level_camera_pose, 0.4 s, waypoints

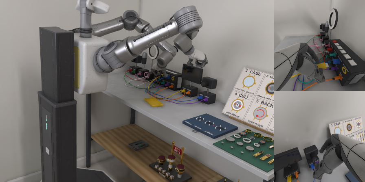R 380 400 1719, 6 81 58, 99 0 -10, 22, tips 15 24 122, 17 78 124, 7 47 80, -11 43 71. L 208 536 1951, 41 81 42, 70 1 -71, 5, tips 17 -36 122, 19 -66 123, 7 -48 68, -11 -47 60. Base. Camera 655, 2 32 95, 100 -6 0
R595600680506581558599500490022t500500500i500500500m500500500r500500500 L552634738541581542570501429005t500500500i500500500m500500500r500500500 B500500500

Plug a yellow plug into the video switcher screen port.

R595600680506581558599500490023i499501499m500500499r499501499 L562641743545581537563501422000t504466482i507532478
